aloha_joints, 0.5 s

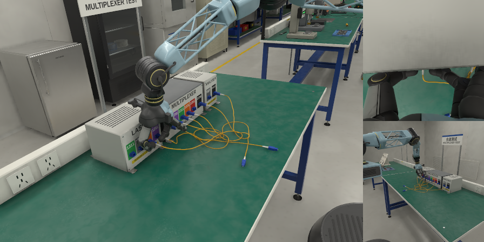R joints 3 78 46 63 115 -60 -21, 902 238 62, 11 -11 -99, -34 -94 7, 24, tips 0 -24 158, 30 124 157, 0 23 160, -30 122 160. Torso joints 609. Camera 516 1005 585, 31 -83 -46, -95 -32 -7
[0.054, 1.356, 0.807, 1.094, 2.009, -1.051, -0.359, 0.16, 0.000, -0.024, 0.158, 0.030, 0.124, 0.157, 0.000, 0.023, 0.160, -0.030, 0.122, 0.160, 0.609]

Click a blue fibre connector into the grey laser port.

[0.196, 1.170, 0.809, 1.548, 1.801, -0.750, -0.341, 0.14, 0.000, -0.024, 0.158, 0.030, 0.124, 0.157, 0.000, 0.022, 0.160, -0.030, 0.125, 0.156, 0.609]
